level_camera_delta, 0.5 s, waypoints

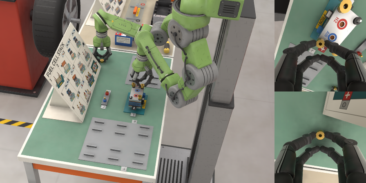R -132 1282 1668, -1 100 -1, -99 -1 -10, 15, tips 18 -15 147, 18 16 147, -18 6 143, -18 -8 144. L 78 1204 1385, 0 100 0, -93 0 -36, 15, tips 19 15 146, 18 -15 146, -18 -6 143, -18 6 143. Base. Camera 1296, 3 67 74, 100 -5 0

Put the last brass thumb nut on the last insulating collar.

R500500500500500500485t500508497i500488496m500499500r500501500 L513500499500585501486t500484493i500523490m500513494r500487494 B500500500
